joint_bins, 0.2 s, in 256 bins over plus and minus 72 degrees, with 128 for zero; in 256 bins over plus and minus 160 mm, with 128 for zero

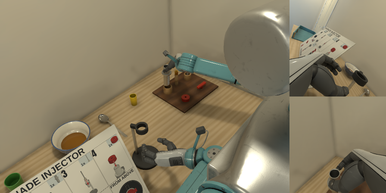R joints 44 32 -36 76 -2 -65 120, 671 -370 162, 69 17 -71, 25 -97 0, 14, tips 14 25 124, 15 65 125, 6 44 64. L joints 29 3 -84 100 128 113 -14, 409 5 160, 92 -23 -31, -25 -97 0, 44, tips 15 -17 124, 24 -76 126, 6 -76 125. Torso joints 402. Base. Camera -16 375 857, 58 -49 -65, -71 -70 -10

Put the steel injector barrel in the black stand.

128 133 130 143 137 122 118 1 128 128 128 128 128 128 128 129 127 128 128 128 128 128 128 128 116 128 128 128 128 128 128 128 128 128 128 128 128 128
